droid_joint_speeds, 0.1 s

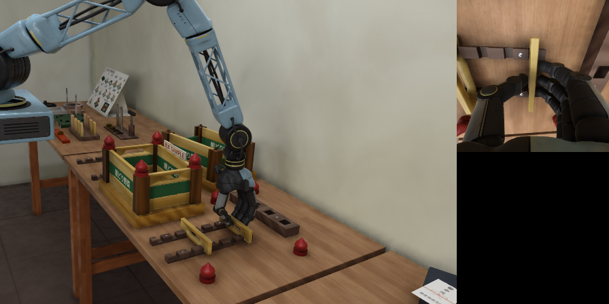R joints 37 56 9 101 -15 19 -17, 654 -327 51, 9 0 -100, 100 -2 9, 17, tips 0 -21 175, 30 19 178, 0 19 178, -30 19 178. Torso joints 667. Base. Camera -96 -1284 648, 57 77 -30, 82 -57 7

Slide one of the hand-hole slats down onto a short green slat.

[-0.01, 0.02, 0.00, -0.01, 0.00, -0.01, 0.00, 0.89, 0.000, 0.000, 0.000, 0.000, 0.000, 0.000, 0.000, 0.000, 0.000, 0.000, 0.000, 0.000, 0.000, 0.000, 0.000, 0.00]
